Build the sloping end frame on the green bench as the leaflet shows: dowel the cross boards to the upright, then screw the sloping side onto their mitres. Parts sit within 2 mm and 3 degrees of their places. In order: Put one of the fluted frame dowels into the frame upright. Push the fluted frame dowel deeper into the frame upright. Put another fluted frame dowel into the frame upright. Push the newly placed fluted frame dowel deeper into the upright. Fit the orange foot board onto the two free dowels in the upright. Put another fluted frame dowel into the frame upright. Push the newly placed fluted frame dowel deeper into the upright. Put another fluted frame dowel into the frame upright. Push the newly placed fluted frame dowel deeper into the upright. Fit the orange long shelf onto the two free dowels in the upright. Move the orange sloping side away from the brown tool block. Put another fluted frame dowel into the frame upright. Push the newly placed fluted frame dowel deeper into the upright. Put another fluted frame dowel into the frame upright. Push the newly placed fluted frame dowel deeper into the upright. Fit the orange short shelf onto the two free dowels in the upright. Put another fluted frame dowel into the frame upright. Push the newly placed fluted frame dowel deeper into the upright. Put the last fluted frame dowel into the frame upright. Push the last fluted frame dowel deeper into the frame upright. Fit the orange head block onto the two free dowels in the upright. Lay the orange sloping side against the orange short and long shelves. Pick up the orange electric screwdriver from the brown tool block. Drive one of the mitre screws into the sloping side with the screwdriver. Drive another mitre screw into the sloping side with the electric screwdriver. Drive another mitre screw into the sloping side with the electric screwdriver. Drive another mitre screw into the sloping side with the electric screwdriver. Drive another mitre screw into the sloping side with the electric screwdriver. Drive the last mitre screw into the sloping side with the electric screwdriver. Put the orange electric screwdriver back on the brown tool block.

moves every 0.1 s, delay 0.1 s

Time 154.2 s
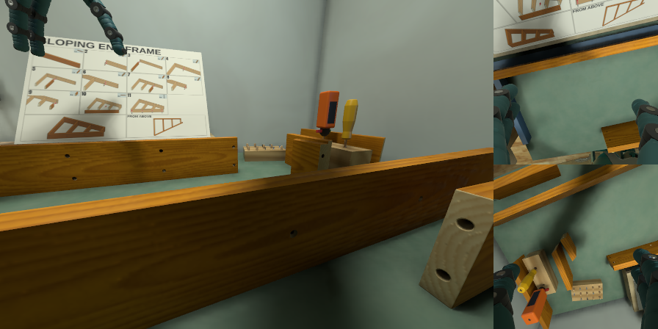C516 R529451328501600499400501496126t500425646i512574647m488574647e500426268 L426471333501600500600499503126t500575645i512426647m488426647e389426270 E498516

hold
E502508
E506523
E509536
E508534
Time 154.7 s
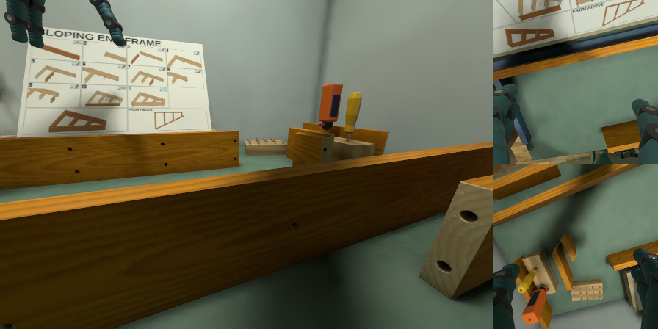C519 R530450327501600499400501497126t500425646i512574647m488574647e500425268 L428469334501600500600499502126t500575645i512426647m488426647e390425271 E499519

hold
hold
hold
hold
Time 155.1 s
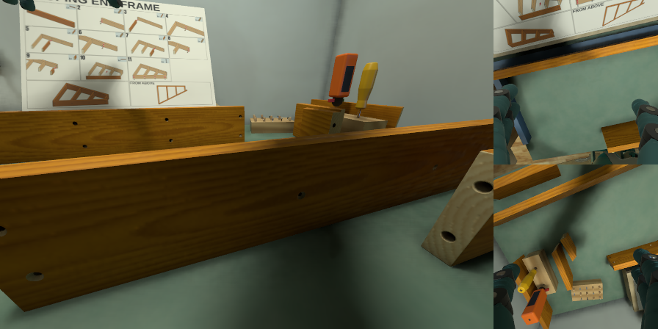C525 R532448327501600499400500500126t500425646i512574647m488574647e501423268 L430467335501600500600499500126t500575645i512426647m488426647e391423274 E500525

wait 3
R500496499 L500496500e498504502
R500487498501500500500e501489498 L501487499501500500500e497504505
R500478498e502481496 L500478498e497500505
R500472498501500500500e504476496 L500472498501500500500e500495505
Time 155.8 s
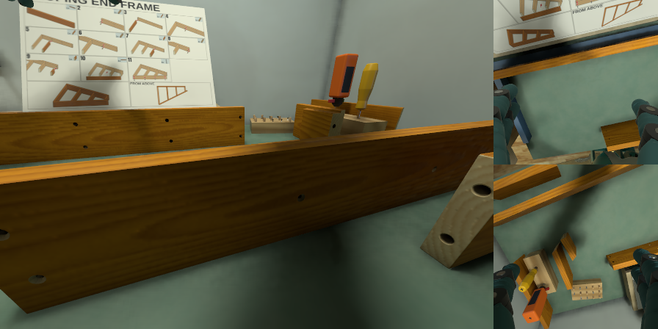C525 R532447326500600500400500500126t500425646i512574647m488574647e501423267 L430466335501600500600499500126t500575645i512426647m488426647e390426274 E500525

R500473498501500500500e504477497 L500473499e502493504
R500477499e504479498 L501477499e503490503
R500480500e504480498 L501480500e504488501
R500483501e505480498 L500484501e505489501
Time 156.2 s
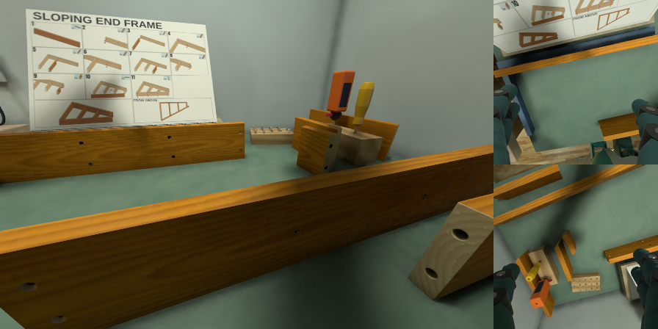C525 R532446324501600502400501500126t500425646i512574647m488574647e503423264 L430465333501600502600499500126t500575645i512426647m488426647e391433275 E500525

R500491503499500500500e506484499 L500492502499500500500e506493500
R501501505498500500500e504491501 L500502502498500500500e505500502
R500505504 L500506502e503504503
hold
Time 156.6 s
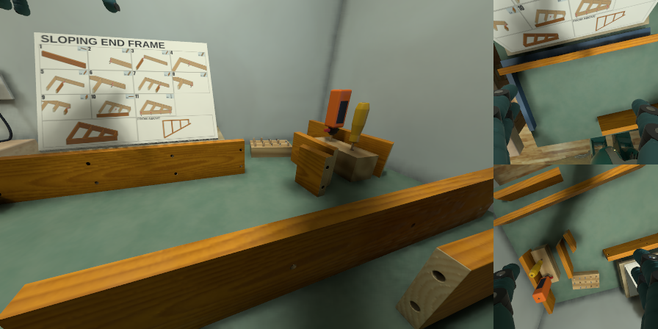C525 R533452324501600500400501500126t500425646i512574647m488574647e505427263 L430471332501600501600499500126t500575645i512426647m488426647e393441274 E500525

L500500500500500500500
hold
hold
hold
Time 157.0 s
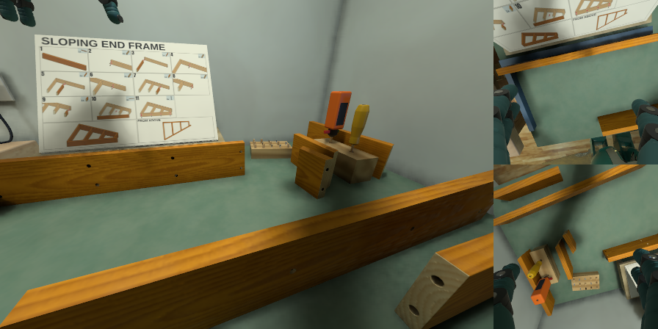C525 R532454324501600500400501500126t500425646i512574647m488574647e505428263 L430473333501600500600499500126t500575645i512426647m488426647e393442274 E500525

hold
hold
L500499500
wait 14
R501499500
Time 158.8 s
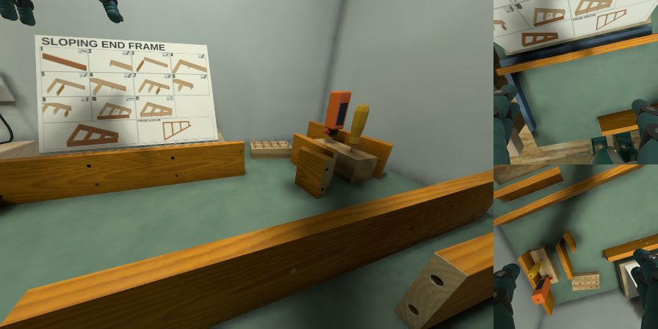C525 R532453324501600500400501500126t500425646i512574647m488574647e505428263 L430473333501600500600499500126t500575645i512426647m488426647e393442274 E500525

R503496500
R506492501502500498500
R509488501503500497500
R511484501504500496500
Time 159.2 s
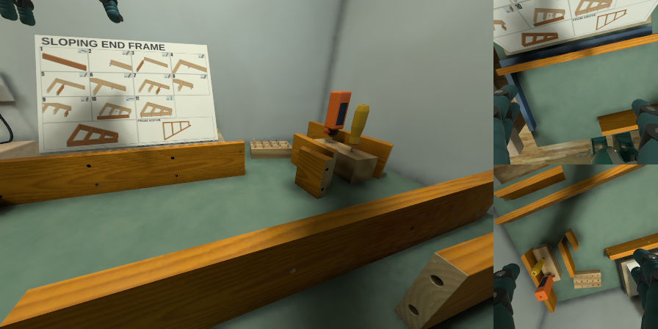C525 R534451324502600501400502500126t500425646i512574647m488574647e506427263 L430473333501600500600499500126t500575645i512426647m488426647e393442274 E500525

R514480500505500496500e504497502
R518475499505501495500
R522472499506501493500
R524466497507501492500
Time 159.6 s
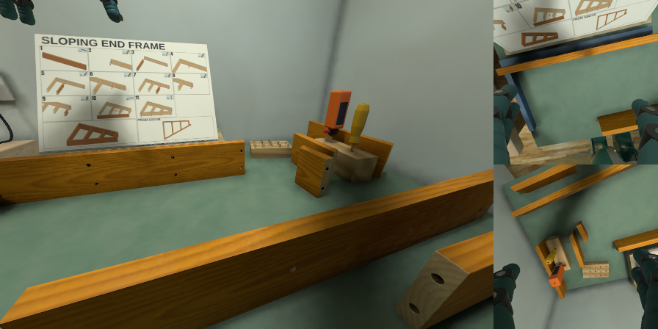C525 R541441325509599508400509501126t500425646i512574647m488574647e508425264 L430473333501600500600499500126t500575645i512426647m488426647e393442275 E500525

R526464494507502491500e509491502
R529460492507503490500e511491503
R531457490507503488500e511489500
R533454485507503487500e511488499
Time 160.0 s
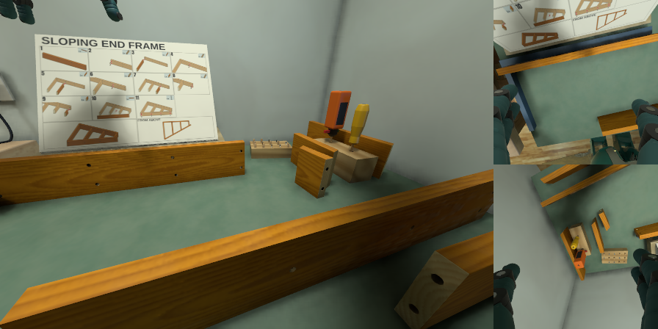C525 R553425322523596518403523506126t500425646i512574647m488574647e512420264 L430472333501600500600499500126t500575645i512426647m488426647e393442275 E500525

R534452480507505487500e513488500
R535450475507506486500e513487499
R535450471506507484500e513487499
R534447465505508483500e514486498
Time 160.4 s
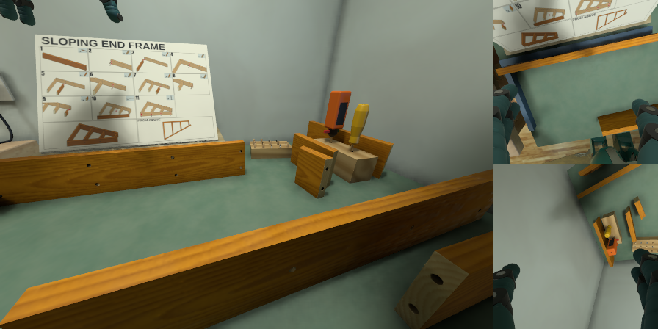C525 R569404313544586525410541515126t500425646i512574647m488574647e518415264 L430473333501600500600499500126t500575645i512426647m488426647e393442275 E500525

R533448460503510483500e516486498
R531449455502512483500e516487497
R528450450501513483500e517487497
R524452446500515484500e518487497
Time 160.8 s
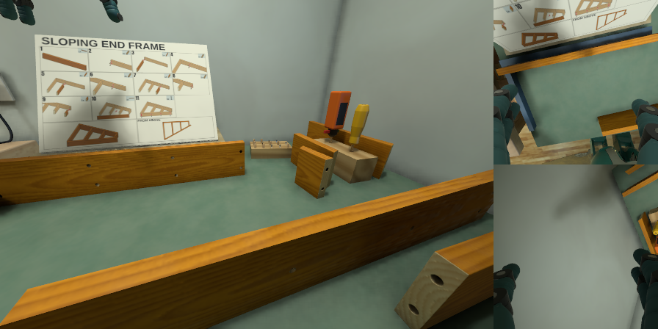C525 R583380295567571520427561530126t500425646i512574647m488574647e524408262 L430473333501600500600499500126t500575645i512426647m488426647e393442275 E500525

R519453442498517484500e518487496
R514456439496518484500e518488496
R509460439495520486500e518490495
R503463438494522487500e519489496
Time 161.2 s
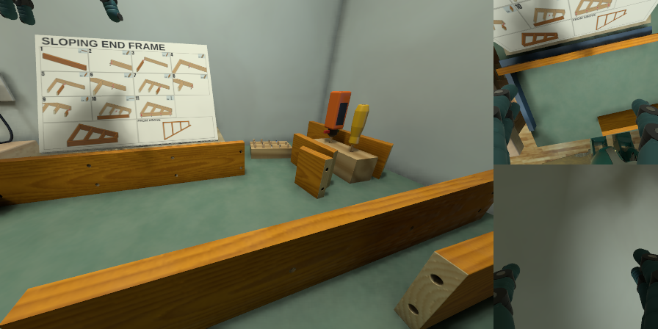C525 R591360270584554499452576543126t500425646i512574647m488574647e532402261 L430473333501600500600499500126t500575645i512426647m488426647e393442275 E500525

R497465437493523488500e519489495
R491470441491524490500e519492497
R486473445490526492500e520492496
R481475448490527494500e520491495
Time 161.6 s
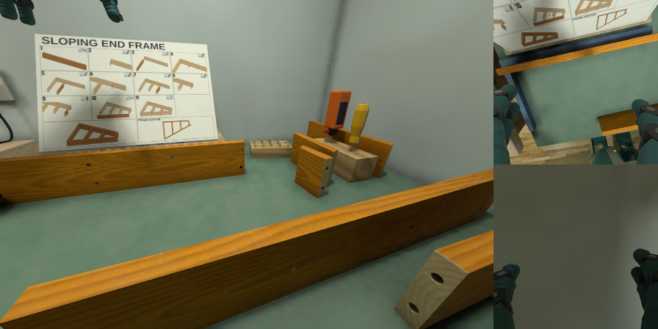C525 R588345242585538464481587545126t500425646i512574647m488574647e540398258 L430472333501600500600499500126t500575645i512426647m488426647e393442275 E500525

R476479455490528496500e520493496
R472481461490528498500e520493495
R470484469489529500500e520495497
R469486476490529501500e520496497
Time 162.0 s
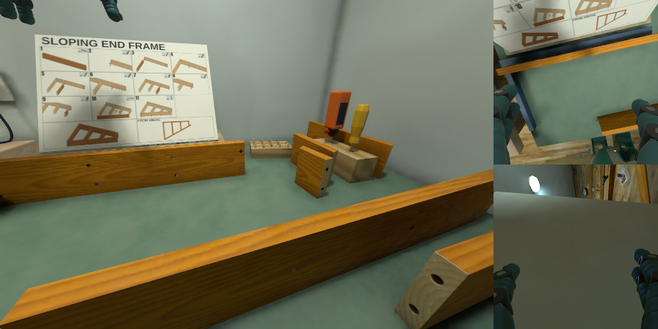C525 R577336222564526428502594535126t500425646i512574647m488574647e549394255 L430473333501600500600499500126t500575645i512426647m488426647e393442275 E500525

R469487484491529503500e519497495
R469488490491529504500e519496496
R471490497492529506500e520498497
R473491506493529507500e520500496
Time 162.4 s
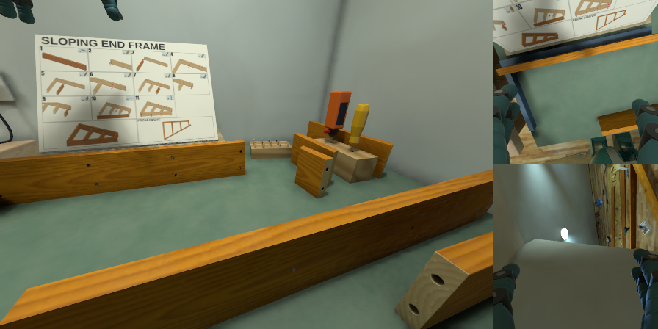C525 R562330216527516405510598519126t500425646i512574647m488574647e556392253 L430472333501600500600499500126t500575645i512426647m488426647e393442275 E500525

R476492510494529507500e519498496
R480493516494528507500e519501498
R484494520495527507500e519501497
R489495522496526508500e518499497
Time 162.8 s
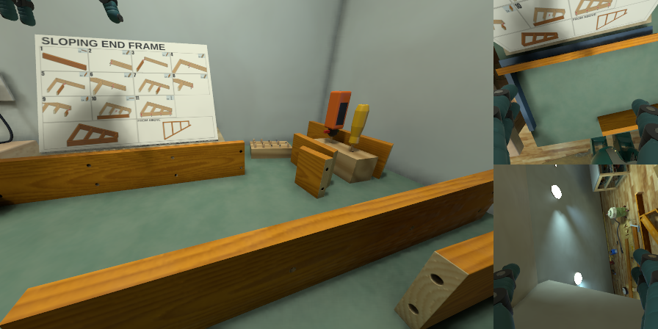C525 R552327221484508402505600507126t500425646i512574647m488574647e564392252 L430473333501600500600499500126t500575645i512426647m488426647e393442275 E500525

R493496524497525508500e517501497
R496497527497524507500e516500498
R499497526498523506500e515500496
R502498527499521506500e515501497
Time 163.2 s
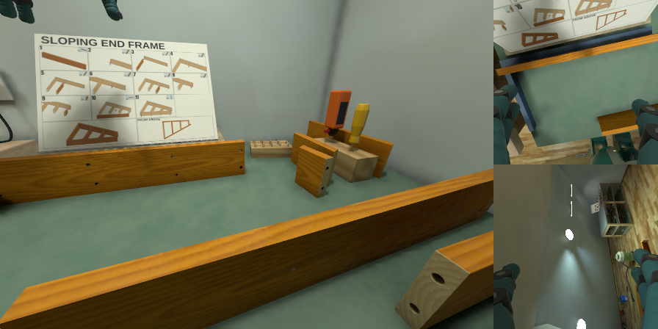C525 R548325232449500414496600503126t500425646i512574647m488574647e572392251 L430472333501600500600499500126t500575645i512426647m488426647e393442275 E500525

R505498526499519506500e514501498
R507499525499518505500e513502498
R508501525499517505500e511503498
R509501521500515504500e510502497
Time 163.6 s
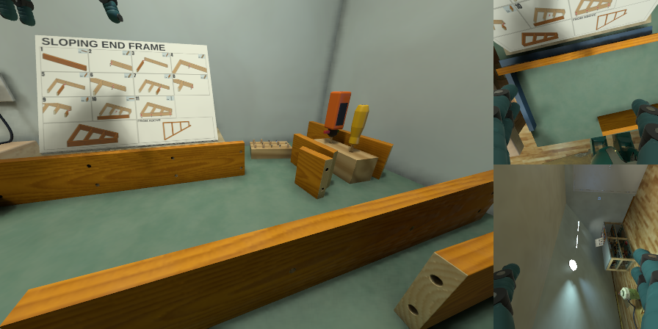C525 R550325244428494431488599503126t500425646i512574647m488574647e577393250 L430473333501600500600499500126t500575645i512426647m488426647e393442274 E500525

R510501518500514503500e509502498
R509500515500512503500
R508501515499510502500
R507501512500508502500
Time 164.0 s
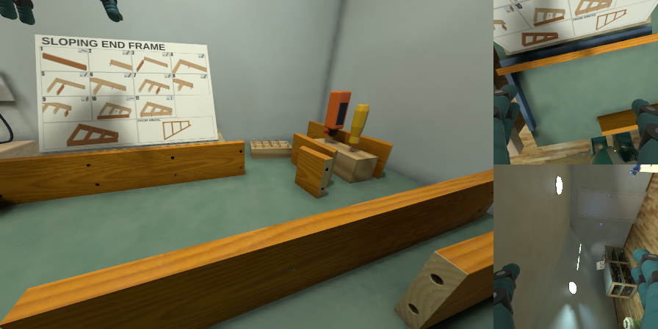C525 R553325252416490447484599506126t500425646i512574647m488574647e581394249 L430473333501600500600499500126t500575645i512426647m488426647e393442275 E500525

R505501509500506501500
R504501505500504501500
R502500502
hold
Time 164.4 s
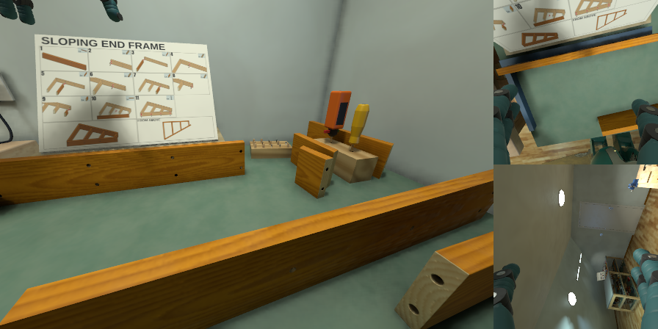C525 R555325256412488453483598507126t500425646i512574647m488574647e584394249 L430473333501600500600499500126t500575645i512426647m488426647e393442275 E500525

hold
hold
R498500502499501499500
R492502508497503497500e502502502
R482506517494506493500e502503504
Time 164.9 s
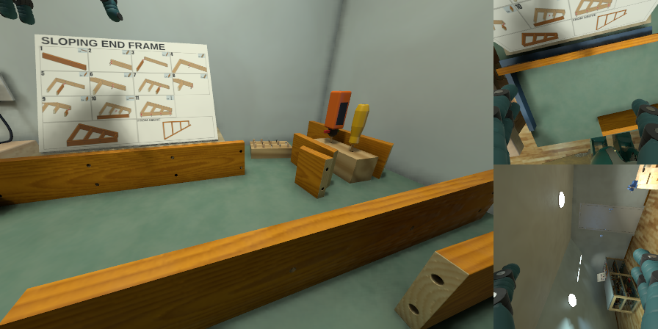C525 R555325256412489455484599506126t500425646i512574647m488574647e584395249 L430473333501600500600499500126t500575645i512426647m488426647e393442275 E500525

R471511529490510489500e500504506
R460518541487514485500e499504508
R453528552484518481500e499505510
R450540562482521478500e499506510
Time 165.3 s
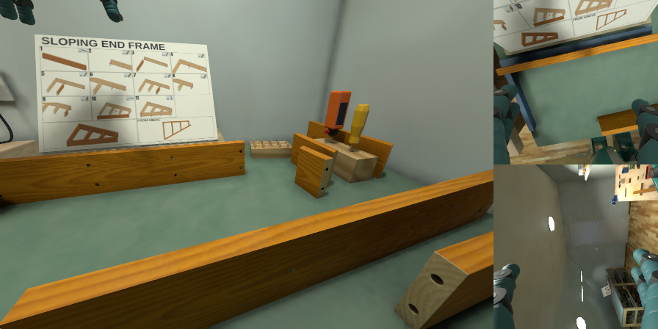C525 R540332271404500471503600491126t500425646i512574647m488574647e584396251 L430473333501600500600499500126t500575645i512426647m488426647e393442275 E500525

R450554573481525476500e499508512
R453569580482529474500e500508514
R460583583483531472500
R471596583485531471500
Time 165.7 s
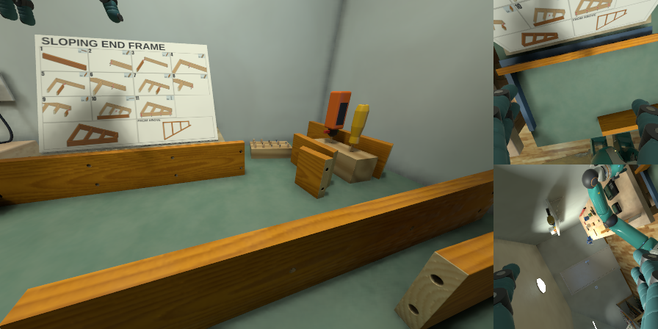C525 R520359303405532503528587459126t500425646i512574647m488574647e583399257 L430473333501600500600499500126t500575645i512426647m488426647e393442275 E500525

R484606580488531470500
R497611573491530469500
R508613563495527469500
R516610552498522471500
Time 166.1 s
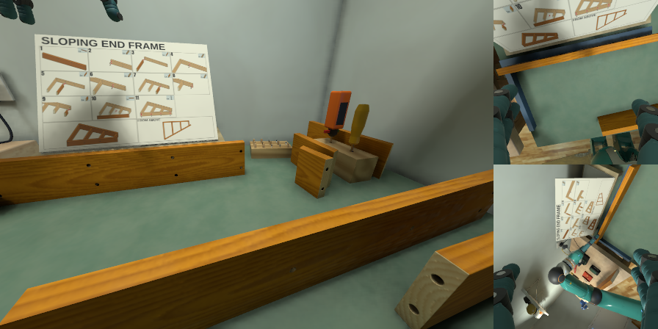C525 R515405336437571530538562431126t500425646i512574647m488574647e583404263 L430473333501600500600499500126t500575645i512426647m488426647e393442274 E500525

R522604541500518473500
R525597531501514474500
R526587521502510477500
R524575513502506481500
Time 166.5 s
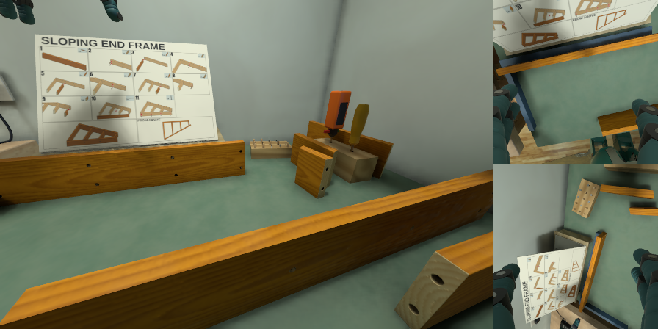C525 R526449352477589540542547422126t500425646i512574647m488574647e583409269 L430473333501600500600499500126t500575645i512426647m488426647e393442274 E500525

R521563507502503484500
R517551503501501487500
R513540500501500490500
R509527499500500494500
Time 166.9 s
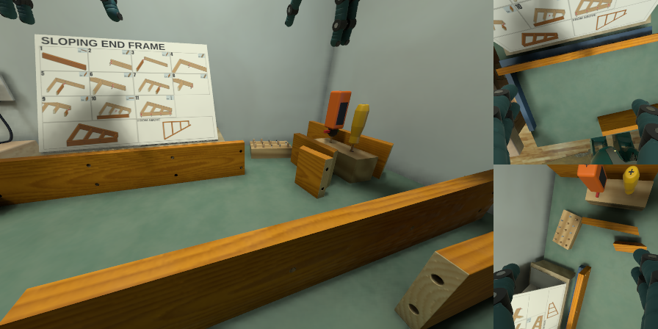C525 R535475355498590543548538421126t500425646i512574647m488574647e583413272 L430473333501600500600499500126t500575645i512426647m488426647e393442274 E500525

R505514499500500497500
R502505500
R500501500
hold
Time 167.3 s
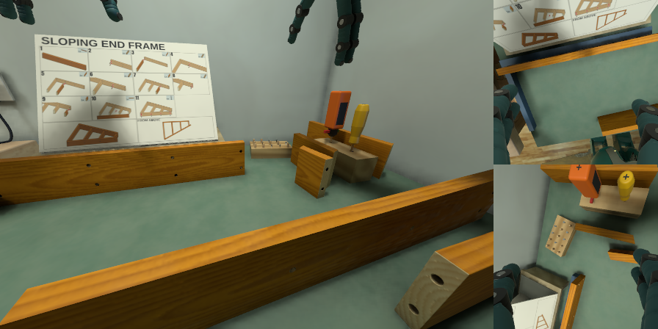C525 R537481355502590543550537422126t500425646i512574647m488574647e583415273 L430473333501600500600499500126t500575645i512426647m488426647e393442275 E500525

hold
R504488484t500505500i500495500m500495500
R509476467t500512500i500488500m500488500
R511470460
R510474463t500510499i500490499m500489499
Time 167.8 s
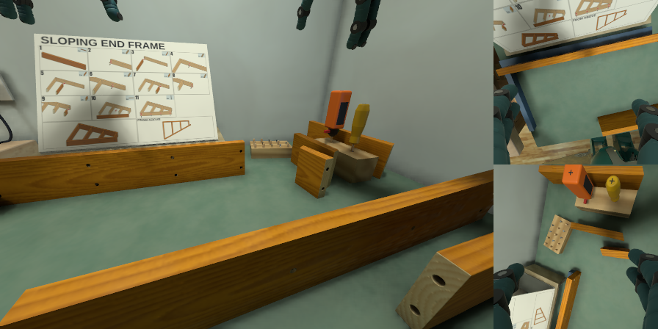C525 R539474346502590544550537422115t500433646i512565647m488565647e588411268 L430473333501600500600499500126t500575645i512426647m488426647e393442274 E500525

R506485478t500507500i500489500m500489500
R502495493t500506500i500489500m500489500
Rt500506500i500488500m500488500
Rt500506500i500489500m500489500
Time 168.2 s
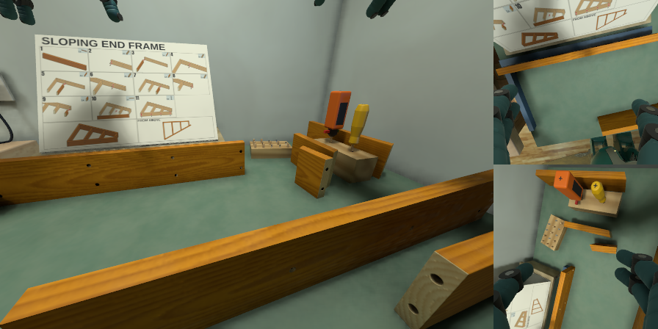C525 R541468338502590544550537422093t500442646i512553647m488553647e594408261 L430473333501600500600499500126t500575645i512426647m488426647e393442274 E500525

Rt500507500i500488500m500488500
Rt500508500i500488500m500488500
Rt500509500i500488500m500488500 B499502502
Rt500509500i500488500m500488500 B498507507
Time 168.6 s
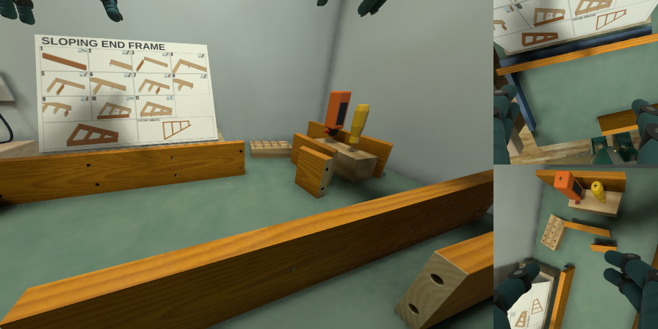C525 R541468338502590543550537421071t500451646i512539647m488539647e594408261 L430473333501600500600499500126t500575645i512426647m488426647e393442275 E500525

Rt500509500i500488500m500488500 B496514512
Rt500509500i500488500m500488500 B494520517
Rt500511500i500488500m500487500 B492525522
Rt500512500i500487500m500488500 B490529526
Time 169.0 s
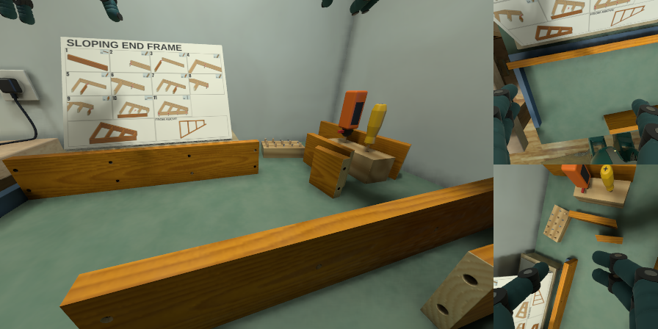C525 R541469338502590543550537421047t500461646i512525647m488525647e595408261 L430473333501600500600499500126t500575645i512426647m488426647e395442276 E500525

Rt500512500i500494500m500494500 B489532529
Rt500513500i500494500m500495500 B489534531
Rt500513500 B489535531
Rt500503499i500496499m500496499 B489535531
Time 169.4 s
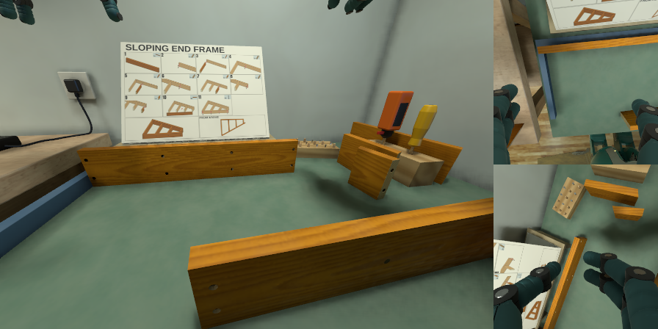C525 R541468338502590543550537421023t500476646i512516647m488516647e596408261 L430473333501600500600499500126t500575645i512426647m488426647e396442276 E500525

Rt500511495i500490496m500489496 B489534530
Rt500502499i500499499m500499499 B489531528
Rt500511497i500495498m500495498 B491527525
Rt500514495i500491497m500492497 B493523521
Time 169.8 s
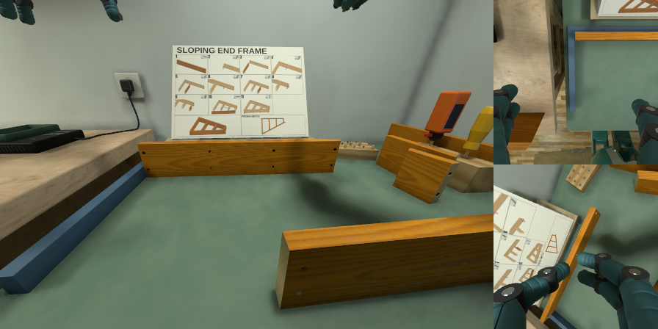C525 R541468338502590543550537421009t500484643i512510645m488510645e596408261 L430473333501600500600499500126t500575645i512426647m488426647e396442276 E500525

Rt500516493i500489495m500489495 B494518516
Rt500494503i500507502m500507502 B496512510
Rm500510504 B498505505
Ri500510504
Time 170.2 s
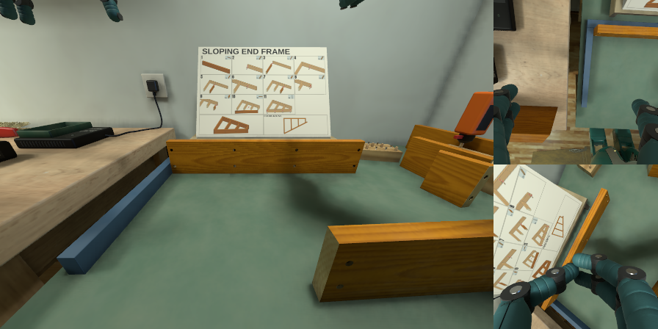C525 R541468338502590543550537421000t500492642i512507644m488507644e594408261 L430473333501600500600499500126t500575645i512426647m488426647e394442275 E500525

hold
hold
hold
hold
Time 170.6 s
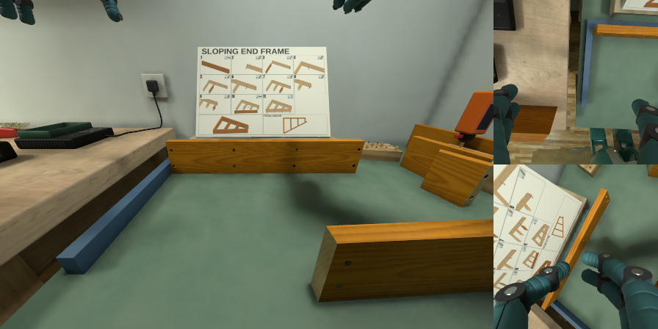C525 R541469338502590543550537421012t500485645i512514647m488514647e594408261 L430473333501600500600499500126t500575645i512426647m488426647e393442274 E500525

hold
hold
R505501500499495497500
R510501501498489493500
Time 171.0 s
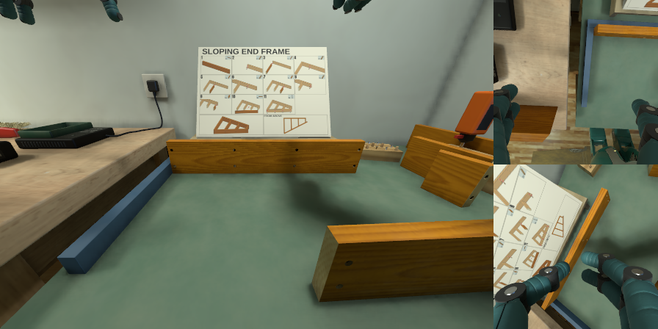C525 R541469338502590543551536422013t500484645i512514647m488514647e594408261 L430473333501600500600499500126t500575645i512426647m488426647e393442274 E500525

R516502501496483490500
R520503502495479487500
R522504502495477485500
R521504501494476485500
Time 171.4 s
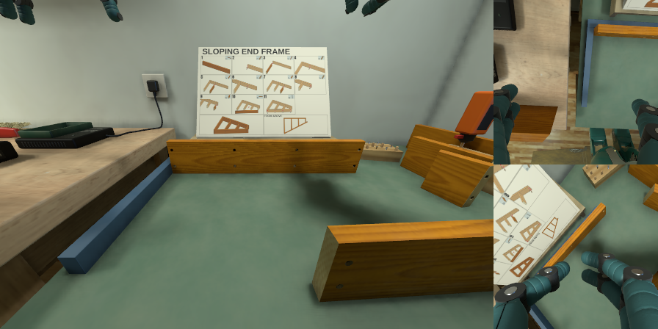C525 R549470339506592539575522437013t500484645i512514647m488514647e596410262 L430473333501600500600499500126t500575645i512426647m488426647e393442275 E500525

R521503501494476485500
R522503502495476485500e504503500
R522504502495476485500e504502499
R522503501494476485500e505503499
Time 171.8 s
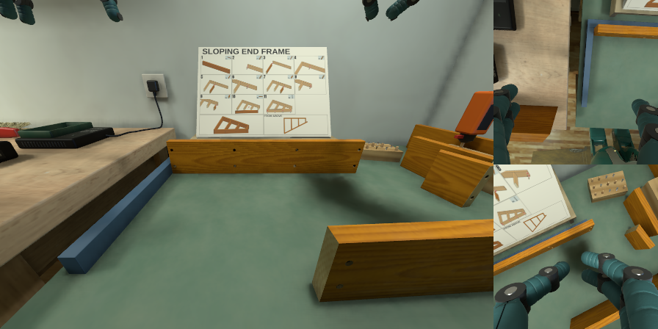C525 R558471339513593535594499467013t500484645i512514647m488514647e599413262 L430473333501600500600499500126t500575645i512426647m488426647e393442274 E500525

R522504501494476485500e506504499
R522504501495476485500e506504499
R522504501495476485500e507504498
R521505503495476485500e506504498
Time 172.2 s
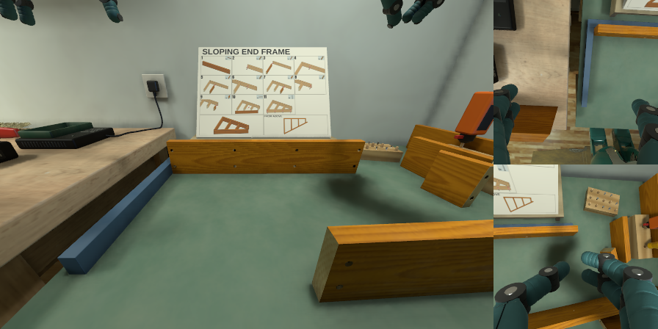C525 R568473340522592533597476503013t500484645i512514647m488514647e601414262 L430473333501600500600499500126t500575645i512426647m488426647e393442274 E500525

R521509508494476485500e503505502
R522514514494476485500
R522518522494476484500
R522525528494477484500
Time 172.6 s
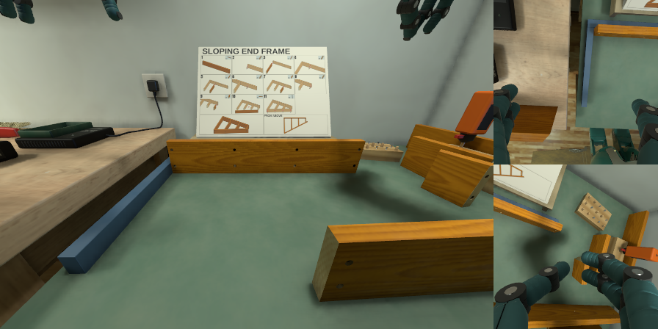C525 R577477344530589535582458539013t500484645i512514647m488514647e603416262 L430472333501600500600499500126t500575645i512426647m488426647e393442275 E500525

R521527532495477484500
R521527533495476484500
R522527532495476484500
R522527532495477485500
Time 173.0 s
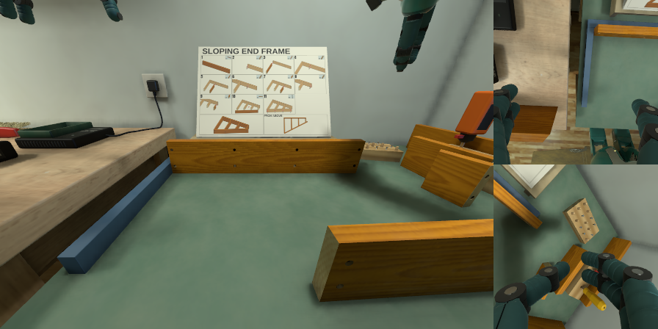C525 R587489358538584539551446567013t500484645i512514647m488514647e601423270 L430472333501600500600499500126t500575645i512426647m488426647e393442275 E500525

R522527533495477485500e492517516
R522527533495477484500
R520529531495478485500
R520534529495480486500
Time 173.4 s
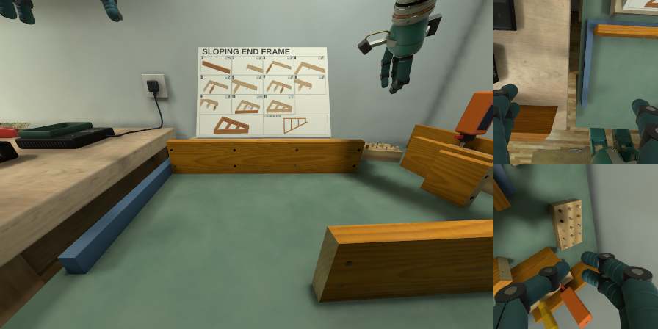C525 R597501372542579545513445583013t500484645i512514647m488514647e598431277 L430473333501600500600499500126t500575645i512426647m488426647e393442274 E500525

R518540526496483489500
R516545524497486491500
R514547522498487492500
R513547521498488493500
